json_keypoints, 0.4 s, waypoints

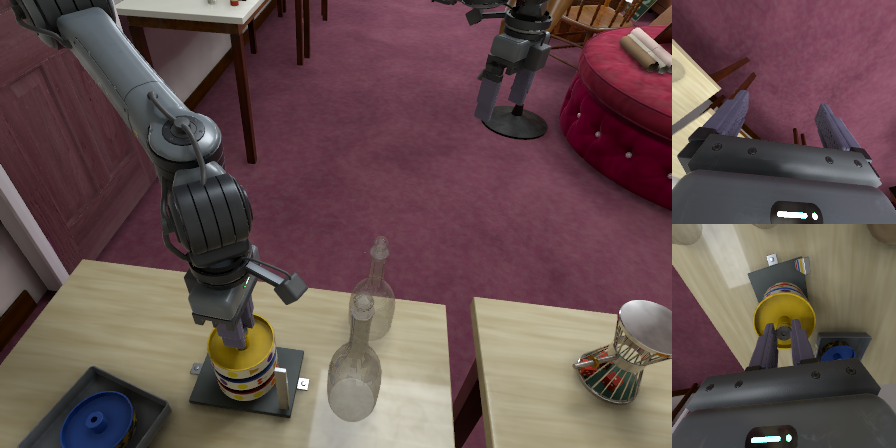R 490 -212 132, 0 1 -100, 62 -78 0, 22. L 461 362 273, 0 0 -100, 0 100 0, 94. Base. Camera 811 -326 627, -55 48 -68, 63 77 3
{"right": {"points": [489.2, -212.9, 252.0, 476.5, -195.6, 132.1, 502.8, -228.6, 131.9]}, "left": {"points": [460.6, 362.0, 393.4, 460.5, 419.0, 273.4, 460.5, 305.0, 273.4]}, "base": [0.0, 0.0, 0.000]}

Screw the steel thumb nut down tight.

{"right": {"points": [490.3, -211.7, 251.9, 485.7, -195.8, 132.0, 494.9, -227.2, 131.9]}, "left": {"points": [460.8, 362.1, 393.6, 460.8, 419.1, 273.6, 460.8, 305.1, 273.6]}, "base": [0.0, 0.0, 0.001]}
